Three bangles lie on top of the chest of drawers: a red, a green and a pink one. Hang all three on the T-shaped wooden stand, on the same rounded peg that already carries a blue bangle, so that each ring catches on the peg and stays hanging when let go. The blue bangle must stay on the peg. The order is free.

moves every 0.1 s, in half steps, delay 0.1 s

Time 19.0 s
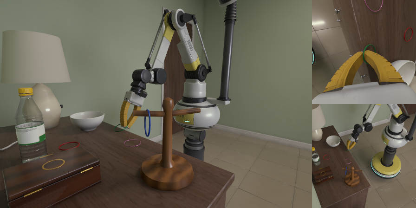C510 R464559427472591470434459437000e529423493

R490460407498512493500
R493462403496512493500
R499462405496512493500
R503460404496514493500
R510460403496514493500
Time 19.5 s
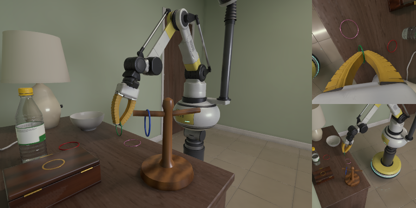C510 R462548401476593472424464446000e532427486

R513460408496514491500
R513458408494516490500
R517456407494516490500
R520454410496516491500
R524454411496516491500
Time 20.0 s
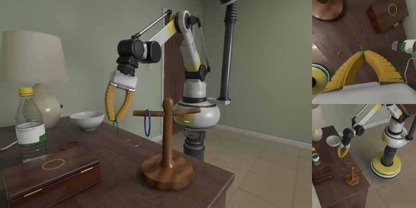C510 R466536376481594473414470458000e533433477

R526454412496516491500
R530454415496516491500
R534452414496516491500
R537454417496516491500
R536464429496514493500
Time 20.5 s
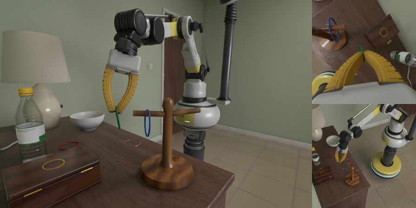C510 R474523353485596475406478473000e534445465

R535472441496510493500
R528482455497508495500
R521492466499506496500
R511498482
R503500495498500500500
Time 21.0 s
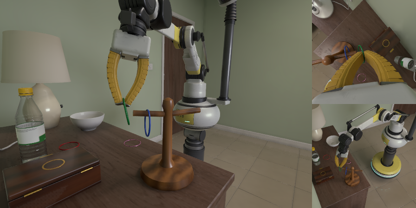C510 R482517340488596475403483481000e535457458

hold
hold
R510504500501500494500
R519506505502498490500
R527506507503496486500
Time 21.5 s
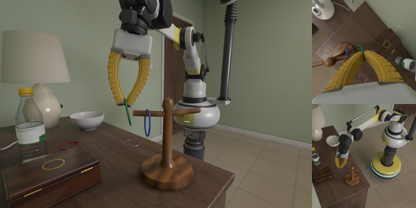C510 R483518340491596475403485481000e535456458

R533506508504496484500
R531506508504496484500
R527504507503496486500
R519502505502498490500
R512502503501498494500
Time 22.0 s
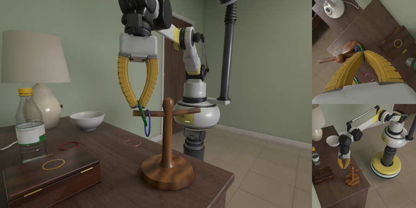C510 R491519342503597477403498477000e535456458

R506500501501500496500
R500500500500500498500
hold
hold
R500500500500500500510
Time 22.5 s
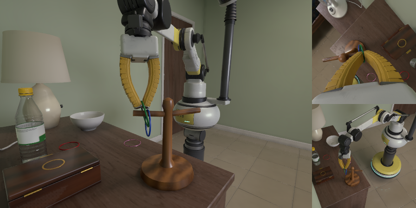C510 R492519342505597478403500477000e535457458

R500500500500500500507
hold
hold
hold
hold
hold
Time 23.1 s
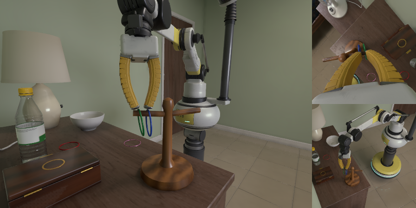C510 R492519342505597478403500477014e535457458

hold
hold
hold
hold
hold
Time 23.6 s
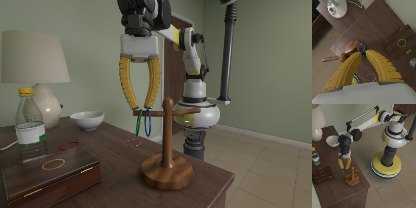C510 R492519342505597478403500477014e535457458

hold
hold
hold
hold
hold
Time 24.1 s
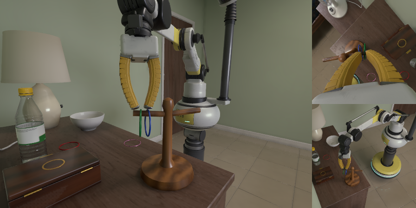C510 R492519342505597478403500477014e535457458

hold
hold
hold
R496488499498502508500
R488478497496504516512
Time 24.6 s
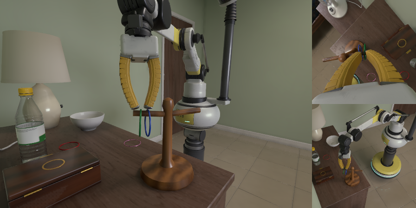C510 R492519342505597478403500477014e535455458

R472482489495504519500
R455494481495512519500
R465502483493546504500
R489500495491580485500
R500498500489596477500
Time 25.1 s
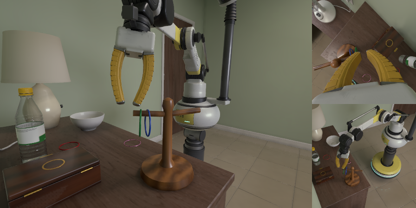C510 R485516339490596475401490502027e536456458

R500502500490598475500
R500502500488598474500
R500500500488602472500
R500500500488600472500
R500500500490592475500
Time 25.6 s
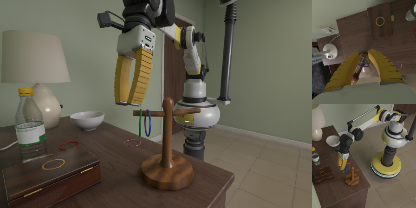C510 R485516339489596474443515581027e536455458

R500500500493558486500
R500500500
R500500500500502498500
hold
hold
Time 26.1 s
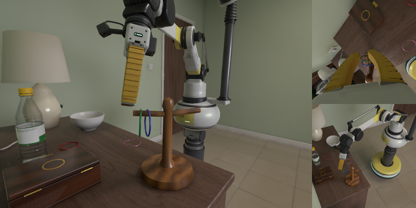C510 R485516339490596475476522594027e536456458

R502508499
R502516499
R500524500
R502528500
R510524502
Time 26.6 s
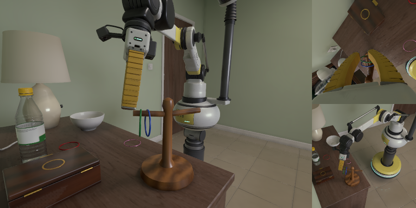C510 R485520339490596474476522594027e536455458

R518518502
R521508505
R519504505
R514502503
R510502502
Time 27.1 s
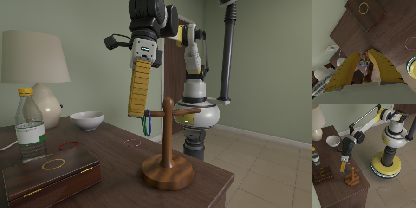C510 R489523340489596474476523594027e539451459

R506500501
hold
hold
hold
hold
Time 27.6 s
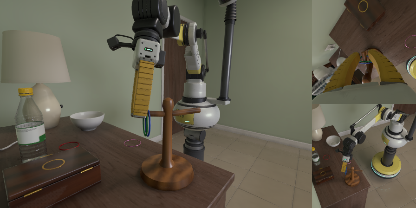C510 R490524340490596474476522594027e539451459

hold
R493478502502492500500
R485456511504482501505
R471458542506472501500
R461474575506464501500
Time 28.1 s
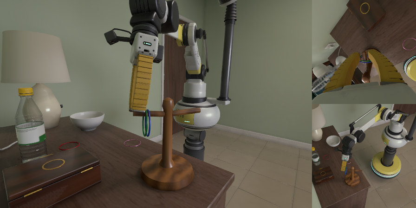C510 R488518342491597476467520592027e537448461

R462502594508462502500
R470528594508462502500
R481548578510462502500
R488554563510462502500
R494556550510462502500
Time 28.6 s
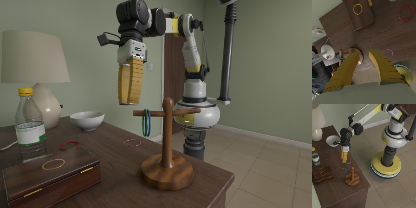C510 R480523365497598479436514576033e535436473

R496556540510464502500
R495554536512464503500
R498550532512462503500
R499548529510462502500
R500544525510464502500
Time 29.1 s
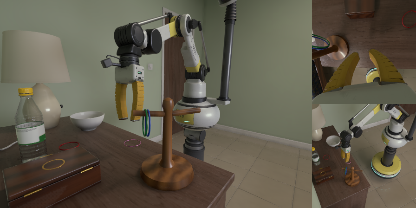C510 R479537375500599487414507550033e532438472

R499544520510462502500
R500542518510462502500
R500540516510462502500
R501538513508464502500
R500532508508468502500
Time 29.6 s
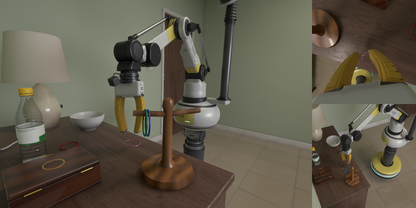C510 R479549380501600495401502517033e530443469

R500528506508472502500
R500520502506480501500
R500514502504486501500
hold
R500502500
